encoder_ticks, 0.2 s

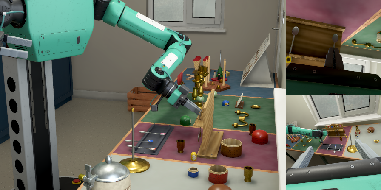R joints -5 24 50 142 -77 89 -19, 369 -326 364, 62 76 -23, 75 -65 -12, 110. L joints 56 37 -87 106 3 -90 101, 643 211 87, 75 35 -56, -43 90 0, 2. Torso joints 613. Camera 1446 -1033 566, -63 73 -27, 76 65 -1
1992,2318,2611,3662,1170,3064,1832,110,2686,2469,1062,3250,2085,1029,3192,2,613

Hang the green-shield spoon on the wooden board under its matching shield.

1992,2318,2612,3663,1171,3064,1832,110,2687,2469,1065,3235,2086,1043,3188,4,613
